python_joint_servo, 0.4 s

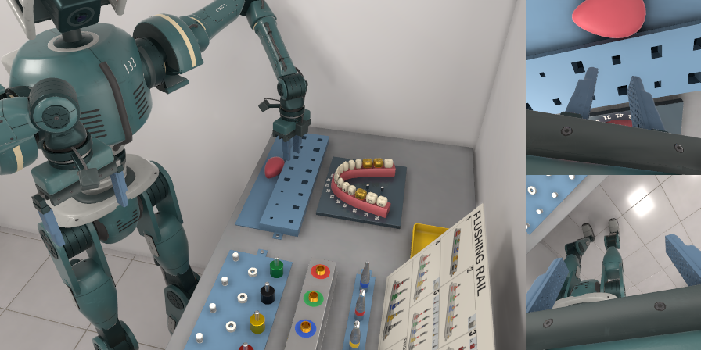R joints 126 54 -100 118 -62 98 -116, 358 -213 370, 0 0 -100, 0 -100 0, 110. L joints 49 105 -83 126 77 -58 26, 243 448 85, 0 1 -100, -2 100 1, 35. Torso joints 500. Base. Camera 982 -467 923, -54 58 -62, 74 67 -3
right.servo_j([2.203, 0.950, -1.743, 2.057, -1.087, 1.707, -2.033])
right.gripper.move(0.110)
left.servo_j([0.857, 1.832, -1.449, 2.194, 1.350, -1.007, 0.456])
left.gripper.move(0.035)
torso.move(0.500)
base.move(0.000, 0.000, 0.000)

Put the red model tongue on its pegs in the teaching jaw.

left.servo_j([0.786, 1.877, -1.596, 2.288, 1.159, -0.848, 0.843])
left.gripper.move(0.093)
